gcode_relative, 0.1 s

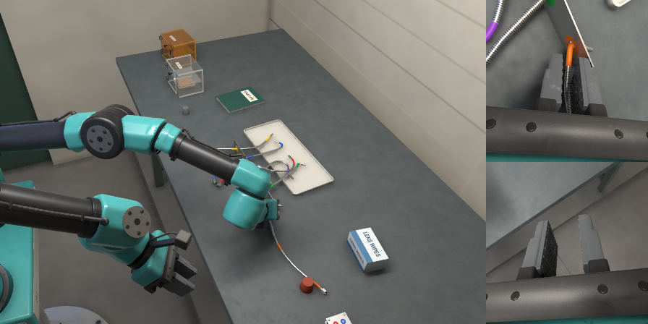R 499 -411 200, 63 -31 -71, -35 -93 10, 26. L 782 -159 31, 56 45 -70, 80 -51 31, 13. Camera 429 -876 953, 26 68 -69, 95 -32 4

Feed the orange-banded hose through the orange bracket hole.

T2 G91 G1 X0.0 Y0.0 Z0.0 A0.0 B0.0 C0.0 S14.2
